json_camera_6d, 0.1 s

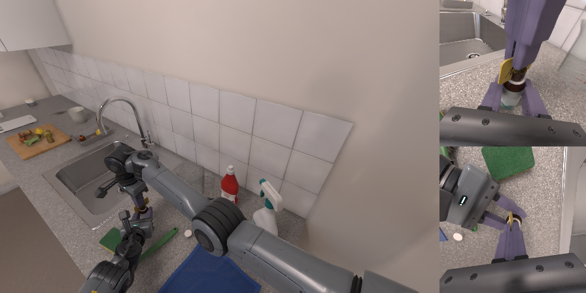R -295 206 680, 0 80 60, -83 -33 44, 1. L -294 256 724, -15 -28 95, 99 -9 13, 34. Base. Camera 693, 0 -80 -60
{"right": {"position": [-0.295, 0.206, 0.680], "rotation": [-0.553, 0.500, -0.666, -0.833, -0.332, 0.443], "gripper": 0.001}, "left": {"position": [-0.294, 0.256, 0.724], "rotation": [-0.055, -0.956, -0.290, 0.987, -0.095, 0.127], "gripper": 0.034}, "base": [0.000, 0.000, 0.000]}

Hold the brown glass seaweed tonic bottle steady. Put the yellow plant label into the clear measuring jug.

{"right": {"position": [-0.296, 0.195, 0.672], "rotation": [-0.548, 0.504, -0.667, -0.836, -0.328, 0.439], "gripper": 0.000}, "left": {"position": [-0.294, 0.270, 0.731], "rotation": [-0.058, -0.965, -0.254, 0.988, -0.092, 0.124], "gripper": 0.000}, "base": [0.000, 0.000, 0.000]}
